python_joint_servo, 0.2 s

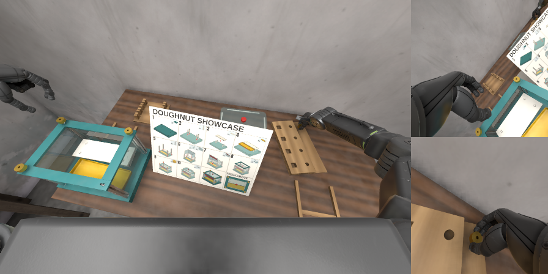R joints 57 54 -90 56 52 -29 56, 582 -491 22, 0 0 -100, 90 -44 0, 21, tips 13 22 105, 20 56 106, 5 56 106, -9 34 55, -18 33 50. L joints 75 104 -59 119 106 -66 -8, 392 408 388, 1 0 -100, -91 42 0, 34, tips 13 -16 105, 20 -62 105, 5 -63 105, -8 -34 56, -19 -34 49. Torso joints 788. Base. Head 0 58. Camera 121 0 663, 52 0 -85, 0 -100 0
right.servo_j([0.997, 0.941, -1.563, 0.978, 0.901, -0.505, 0.985])
right.gripper.move(0.021)
right.move_thumb(0.013, 0.022, 0.105)
right.move_index(0.020, 0.056, 0.106)
right.move_middle(0.005, 0.056, 0.106)
right.move_ring(-0.009, 0.034, 0.055)
right.move_little(-0.018, 0.033, 0.050)
left.servo_j([1.317, 1.812, -1.033, 2.071, 1.848, -1.148, -0.144])
left.gripper.move(0.034)
left.move_thumb(0.013, -0.016, 0.105)
left.move_index(0.020, -0.062, 0.105)
left.move_middle(0.005, -0.063, 0.105)
left.move_ring(-0.008, -0.034, 0.056)
left.move_little(-0.019, -0.034, 0.049)
torso.move(0.788)
base.move(0.000, 0.000, 0.000)
head.move(0.000, 1.018)

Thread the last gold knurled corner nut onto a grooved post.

right.gripper.move(0.005)
right.move_thumb(0.013, 0.024, 0.104)
right.move_index(0.020, 0.054, 0.105)
right.move_middle(0.005, 0.054, 0.105)
right.move_ring(-0.009, 0.034, 0.056)
right.move_little(-0.018, 0.033, 0.049)
left.move_little(-0.018, -0.034, 0.048)
